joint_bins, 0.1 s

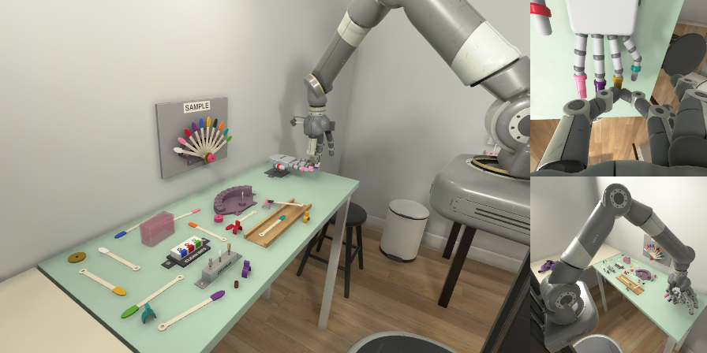R joints -12 41 -30 100 2 52 42, 607 -135 89, -3 -14 -99, 21 -97 13, 0, tips 0 -9 175, 30 94 176, 0 10 178, -30 94 176. Torso joints 756. Camera 63 788 423, 61 -70 -37, -74 -67 6

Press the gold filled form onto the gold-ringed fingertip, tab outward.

128 128 128 128 128 128 128 0 128 127 128 128 128 128 128 129 129 128 128 128 128
